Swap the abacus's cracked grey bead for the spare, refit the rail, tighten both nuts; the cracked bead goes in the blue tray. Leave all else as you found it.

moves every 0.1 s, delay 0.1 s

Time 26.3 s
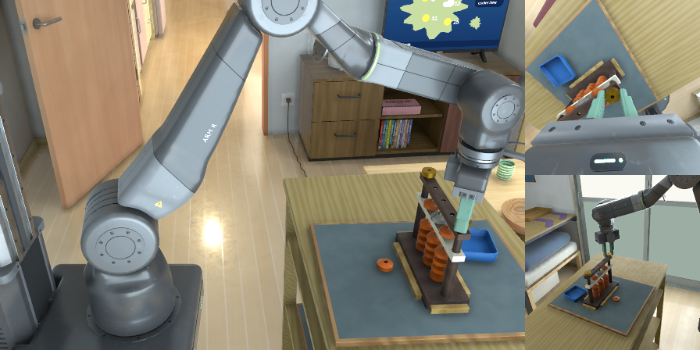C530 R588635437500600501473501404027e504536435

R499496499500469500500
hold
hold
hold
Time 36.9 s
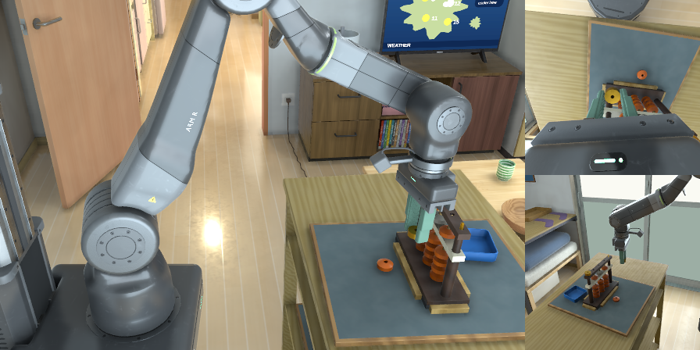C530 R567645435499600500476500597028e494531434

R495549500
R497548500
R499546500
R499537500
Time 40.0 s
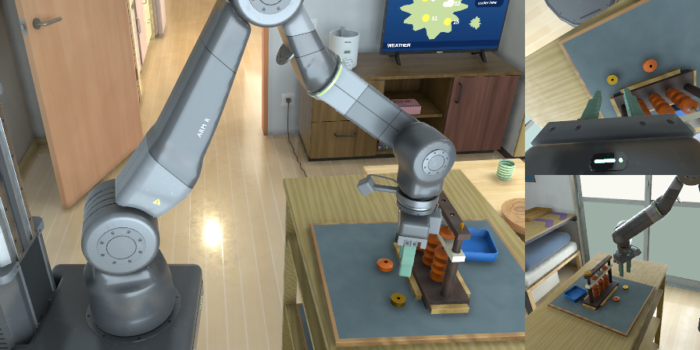C530 R565651435500600500538500593041e495531435

R499448499501538500500
R499448499501538500500
R501450503500539500510
R504454512500541501500
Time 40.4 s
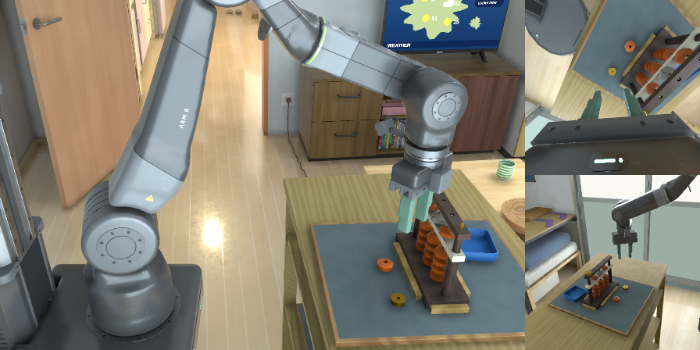C530 R565628436501600500583499555041e484525432

R509464523500541501500
R515482536500537500500
R519495545500533500500
R520499548500531500500
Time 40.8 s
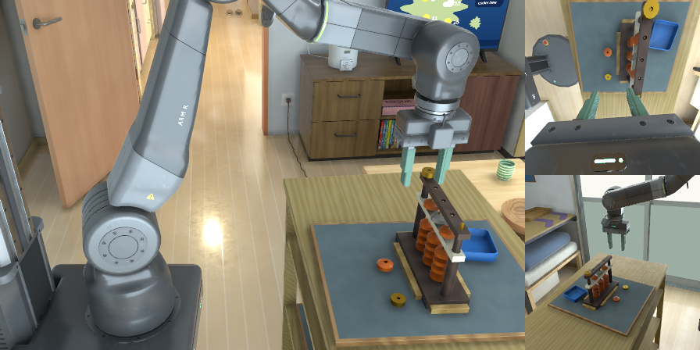C530 R572618451500600500600500501051e486527437

R520500548500531500500
R520500548500531500500
R519502546501531499500
R517507541501533499500
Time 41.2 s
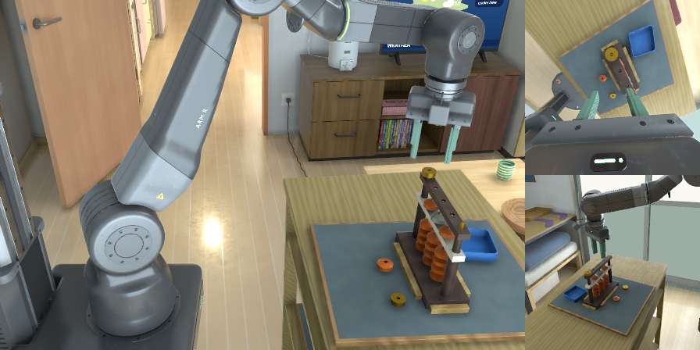C530 R581619472500600500589500455051e496534448

R513513531500532500500
R507517517500524500500
R502515506501515499500
R499507500501507499500
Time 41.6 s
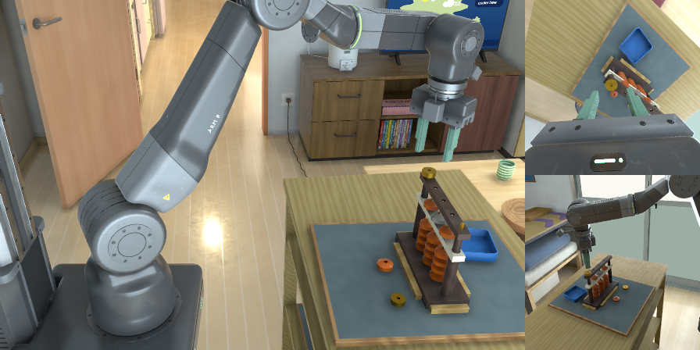C530 R586626481500600500567500425051e501540454

hold
R499499499
R499499499500500500500
hold
R499502499
R499507500
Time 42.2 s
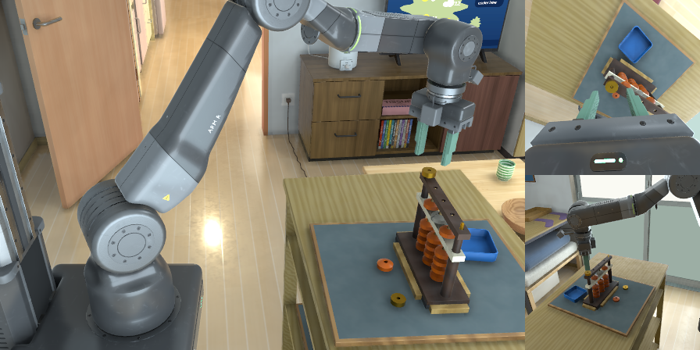C530 R585627481500600500565500424051e501540454

R500512501500500500493
R500515501
R499516500
R499513499
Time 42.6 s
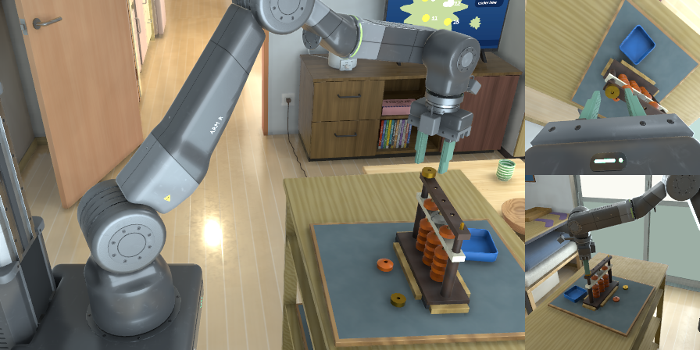C530 R586633482500600500565500424044e503542455

R499508499
R499503499
hold
hold
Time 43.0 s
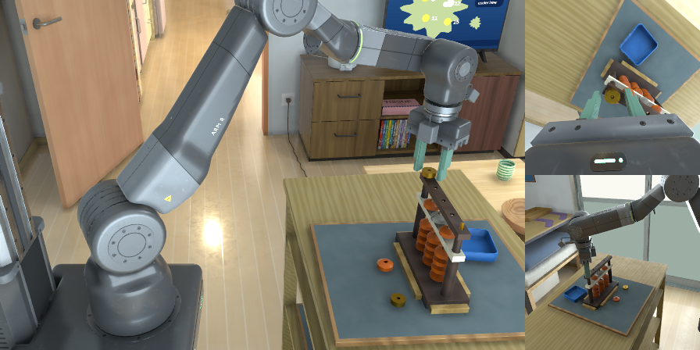C530 R586636482500600500565500424044e504542455

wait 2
R499500499
R498501499500500500460
R498500499500500500460
R499499499500500500460
hold
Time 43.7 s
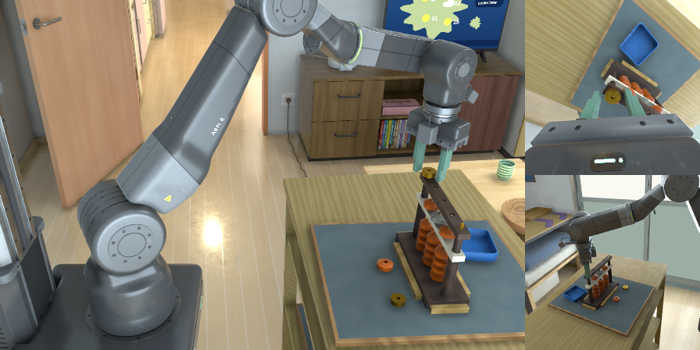C530 R585636482500600500565500424037e504542456

R499499499501500500472
hold
R499499499501496500500
R499499499501476500500
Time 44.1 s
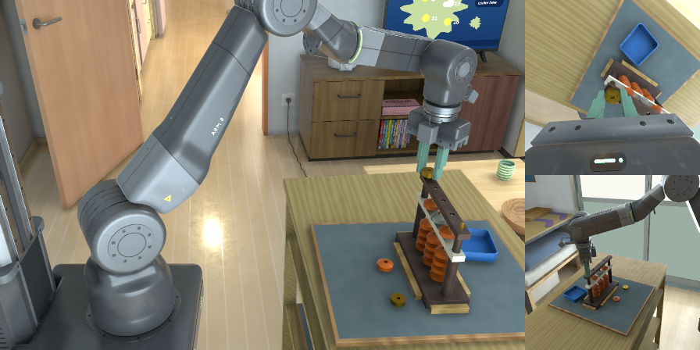C530 R585636482500600500567500426027e504542455

R499499499501456500500
R499499499501448500500
R499499499500446500500
R499499499500445500500
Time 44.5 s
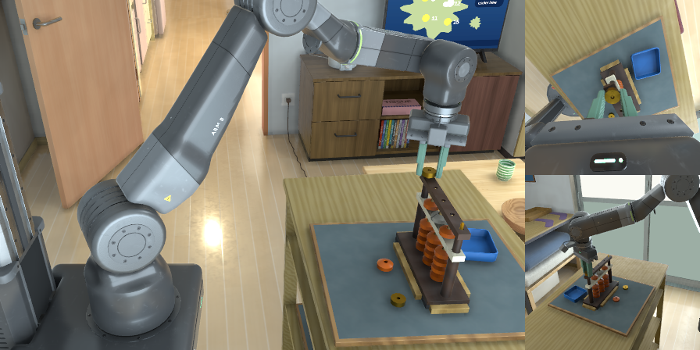C530 R585636482500600500600500491027e504542455

R499499499501445500500
R499499499500446500500
R499499499500446500500
R499499499500446500500
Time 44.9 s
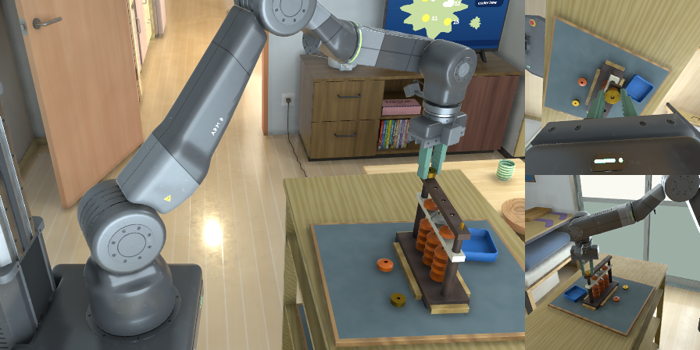C530 R585636482500600500573500568027e504542455

R499499499500446500500
R499499499500445500500
R499499499500445500500
R499499499500446500500
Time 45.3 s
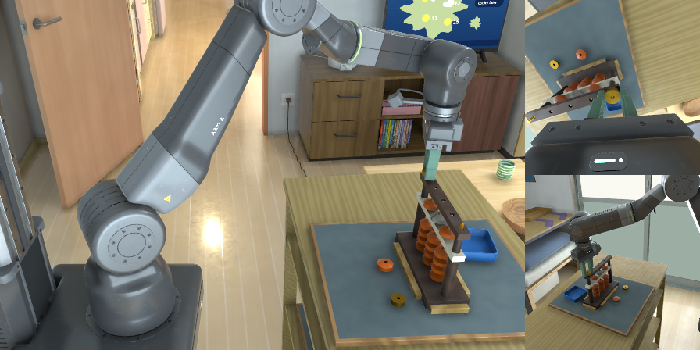C530 R585636482500600500498500600027e504542455

R499499499500446500500
R499499499500446500500
R499499499500446500500
R499499499500446500500
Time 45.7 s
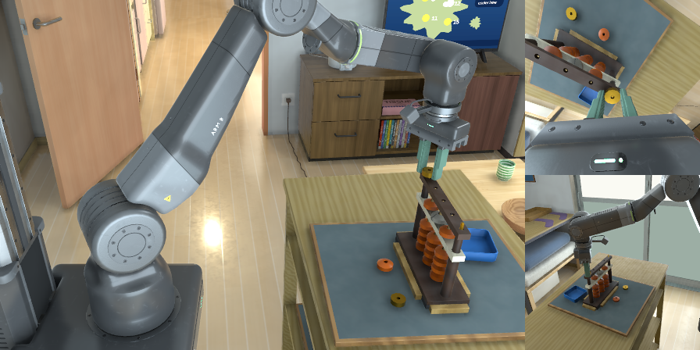C530 R585636482500600500425500566027e504542455

R499499499500445500500
R499499499500445500500
R499499499500446500500
R499499499500446500500
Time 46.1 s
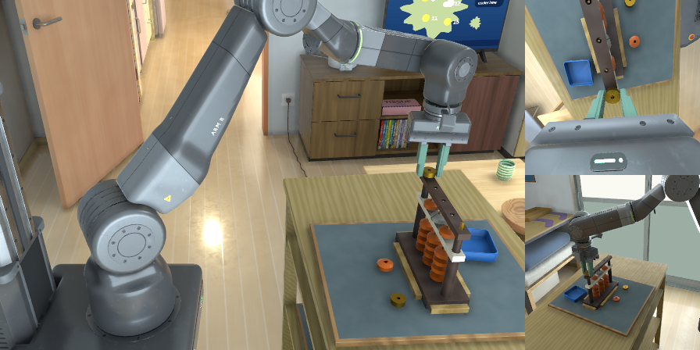C530 R585636482500600500401500489027e504542455

R499499499500446500500
R499499499500446500500
R499499499500445500500
R499499499500445500500
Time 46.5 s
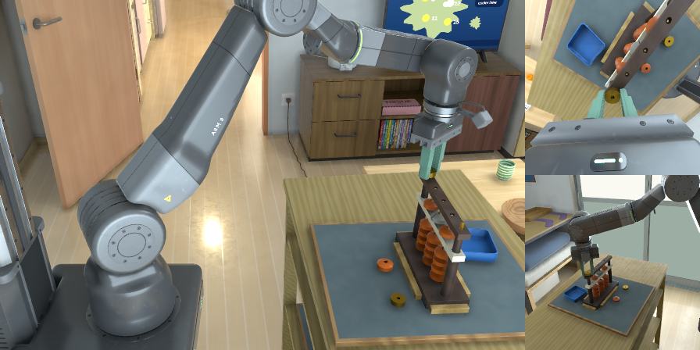C530 R585636482500600500442500418027e504542455

R499499499500446500500
R499499499500446500500
R499499499500449500511
R499499499500469500500
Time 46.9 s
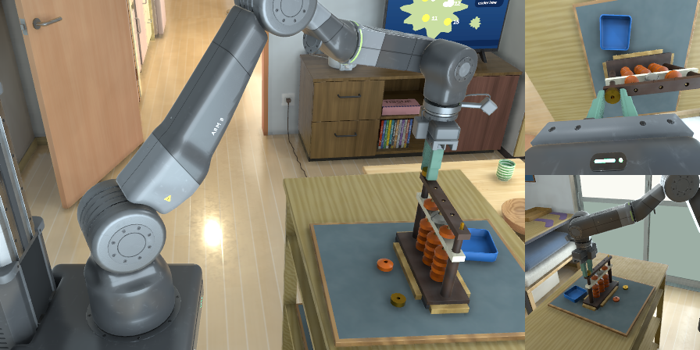C530 R585636482500600500520500402027e504542455

R499499499500490500500
hold
hold
hold
R499499499500523500500
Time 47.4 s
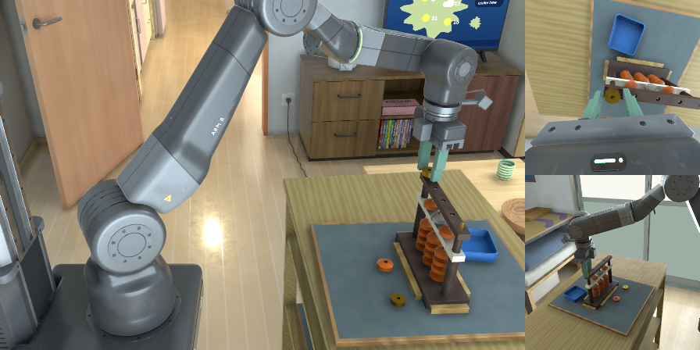C530 R585636482500600500528500404038e504542455

R499500499500546500500
R499500499500554499500
R499499499500554499500
R498498499501554500500
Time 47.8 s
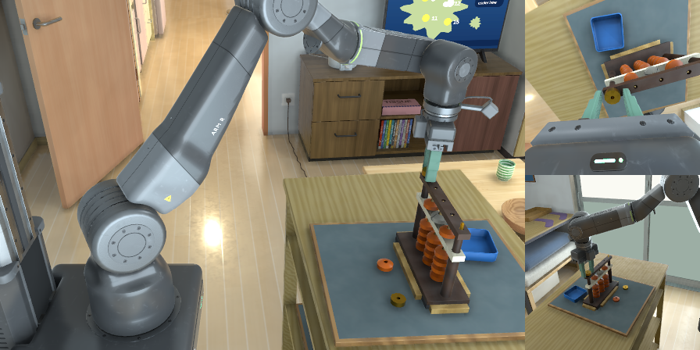C530 R586636482500600500463500407038e504542455

R499499499501555500500
R499499499500555500500
R499499499500554500500
R499499499500554500500
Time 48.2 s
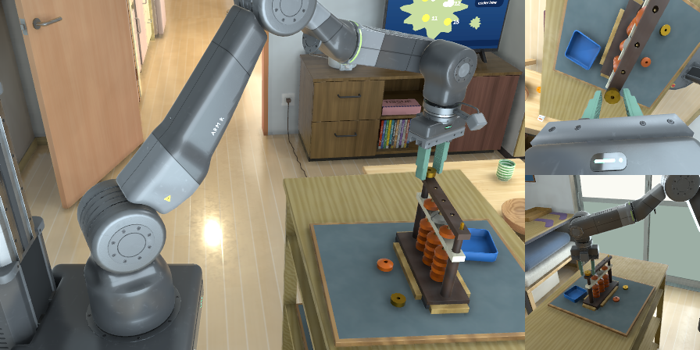C530 R585636482500600500406500465038e503542455

R499499499500554500500
R499499499500554500500
R499499499500554500500
R499499499500554500500
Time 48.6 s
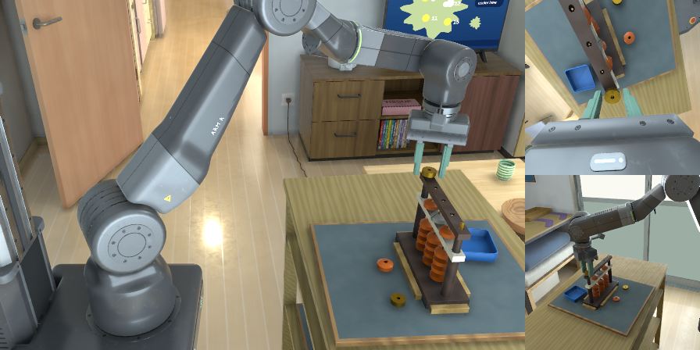C530 R585636482500600500411500546038e503542455

R499499499501554500500
R499499499501555500500
R499499499500555500500
R499499499500554500500
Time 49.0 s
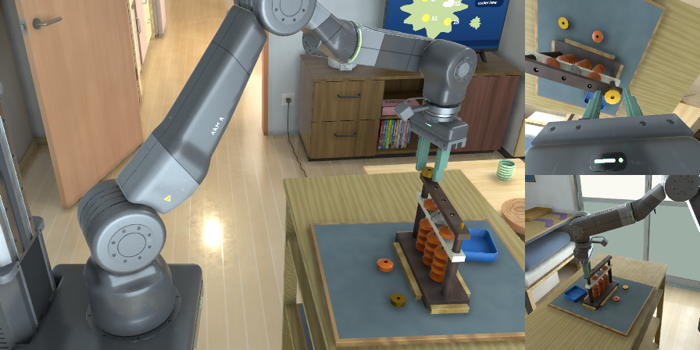C530 R585636482500600500475500597038e503542455

R498499499500554500500
R499499499501554500500
R499499499501554500500
R499499499500554500500
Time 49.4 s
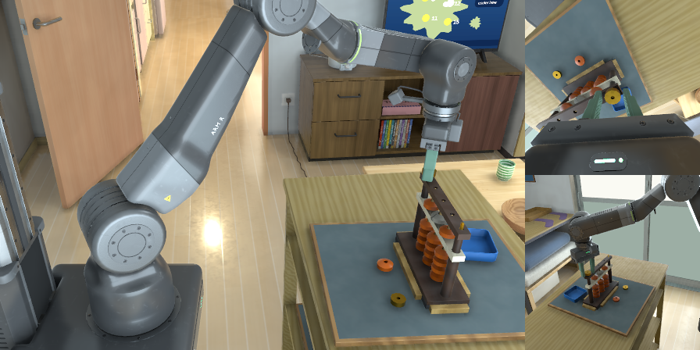C530 R585636482500600500555500584038e503542455

R499499499500554500500
R499499499500554500500
R499499499500555500500
R499499499500555500500
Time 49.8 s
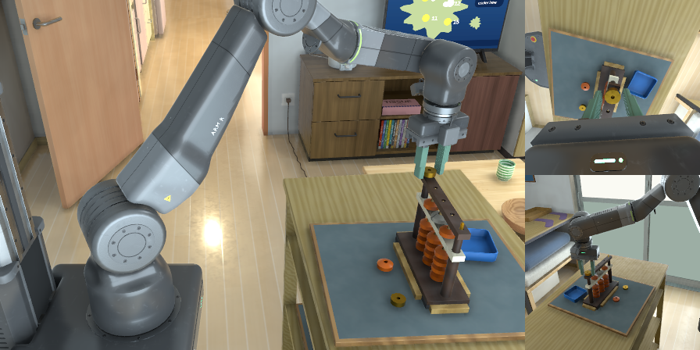C530 R585636482500600500599500515038e504542455

R499499499500554500500
R499499499500554500500
R499499499500550500500
R499499499500531499500
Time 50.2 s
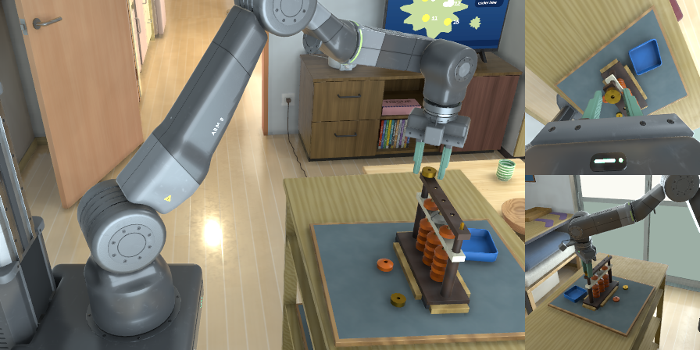C530 R585636482500600500578500437038e504542455

R499499499500511499500
hold
R499499499501499500485
hold
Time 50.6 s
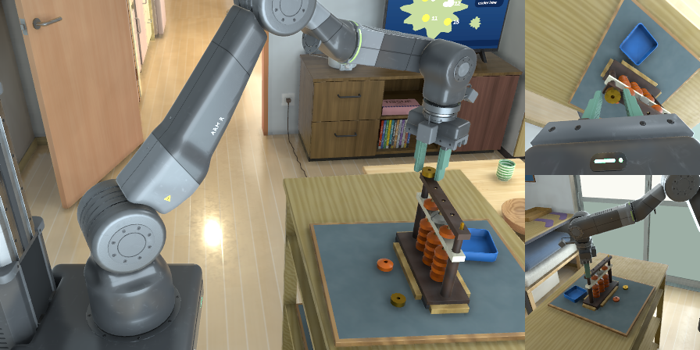C530 R585636482500600500565500424038e503542455

R499499499500500500500
hold
R499499499500496500500
R499499499500477500500
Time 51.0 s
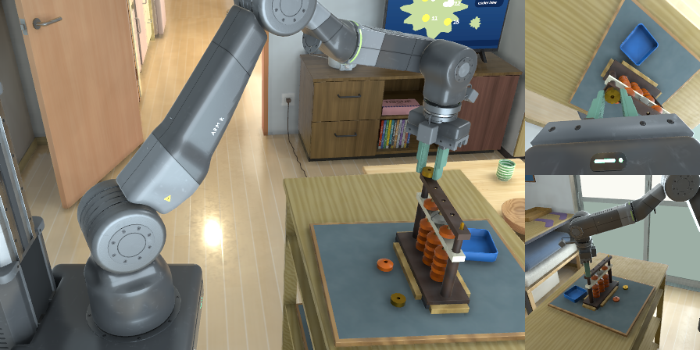C530 R585636482500600500566500425028e504542455

R499499499500456500494
R499499499500447500500
R499499499500446500500
R499499499500446500500
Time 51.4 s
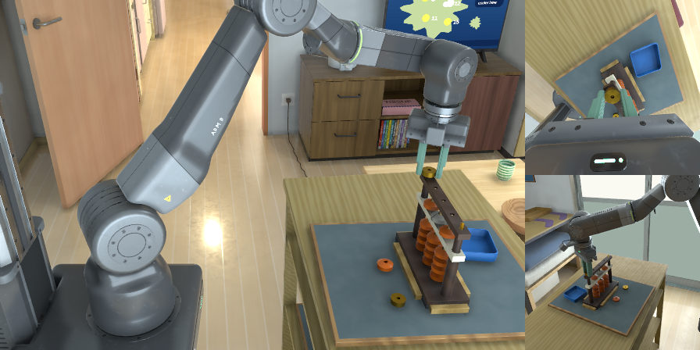C530 R585636482500600500598500481028e504542455

R498499499500446499500
R498499499500446499500
R499499499500446500500
R499499499500445500500
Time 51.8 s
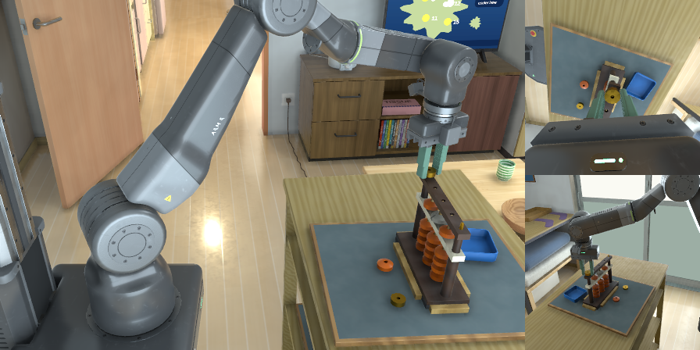C530 R585636482500600500580500560028e504542455

R498499499500445499500
R498499499500446500500
R498499499500446500500
R498499499501446500500
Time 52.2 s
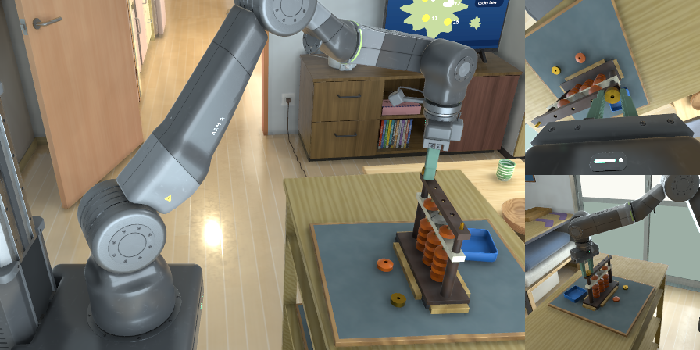C530 R586636482500600500509500600028e504542455

R498499499501446500500
R498499499500446500500
R498499499500445500500
R498499499501445500500
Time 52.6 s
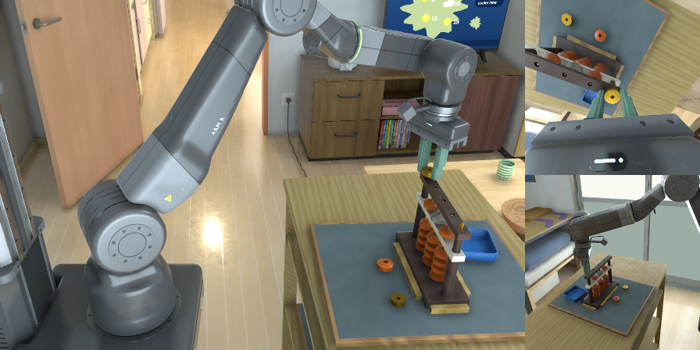C530 R586636482500600500432500574028e503542455

R498499498500446500500
R498499498500446500500
R498499498500446500500
R498499498500446500500
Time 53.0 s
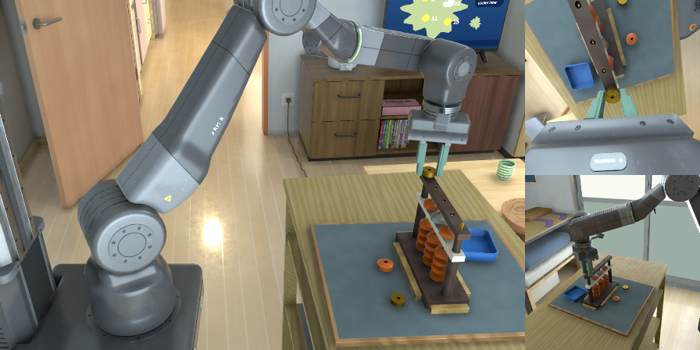C530 R585636482500600500400500499028e503542455

R498499498500446500500
R499499498500446500500
R499499498500445500500
R499499498500445500500
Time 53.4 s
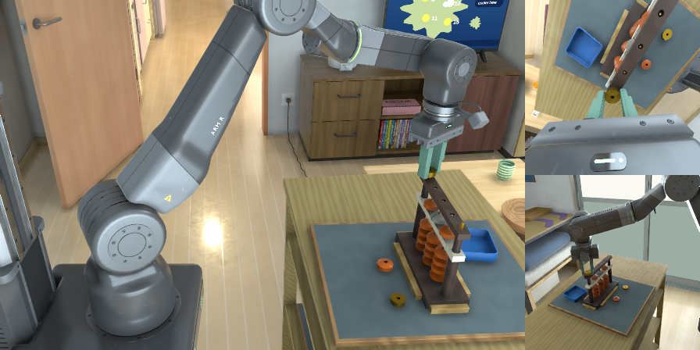C530 R585636482500600500434500425028e503542455

R499499499500446500500
R499499499500446500500
R499499499500450500511
R499499499500469500500
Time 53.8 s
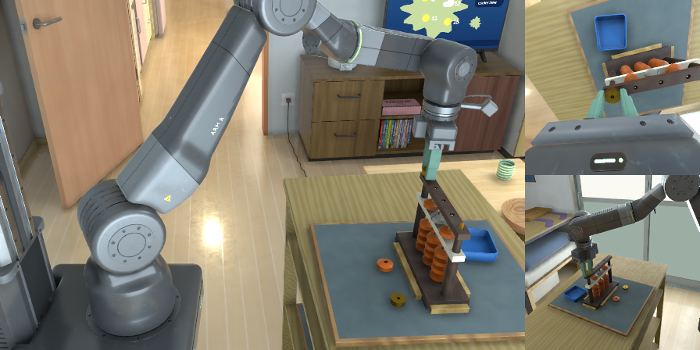C530 R585636482500600500510500401028e503542455

R499499499500489500500
hold
hold
hold
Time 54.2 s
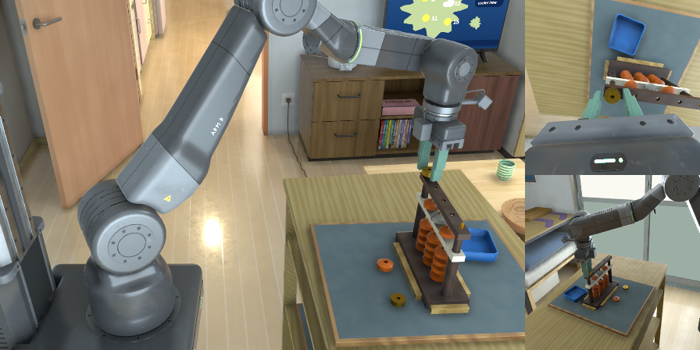C530 R585636482500600500529500404039e504542455

R499499499500524500500
R499499499500547500500
R499499499500553500500
R499499499500554500500
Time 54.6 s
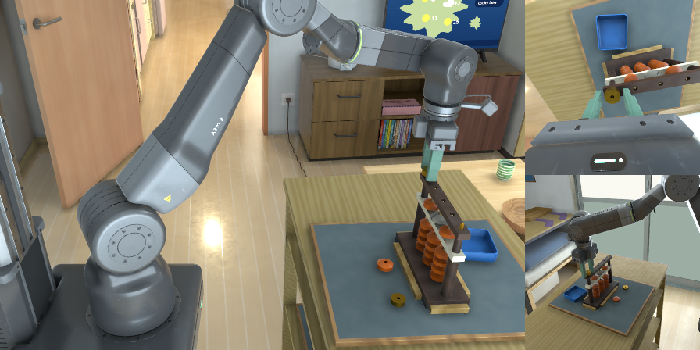C530 R585636482500600500473500404039e504542455

R499499499500554500500
R499499499500554500500
R499499499500555500500
R499499499500555500500
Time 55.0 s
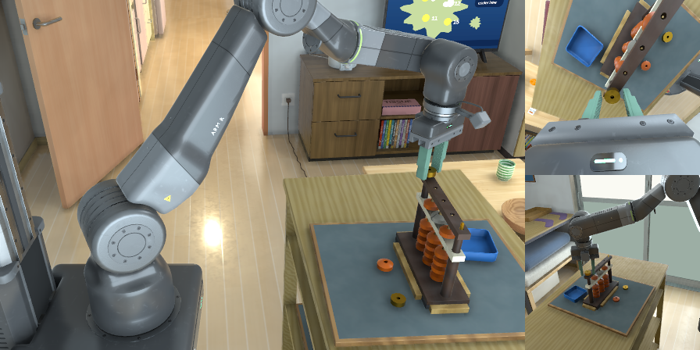C530 R585636482500600500410500456039e504542455

R499499499500554500500
R499499499500554500500
R499499499500554500500
R499499499500554500500
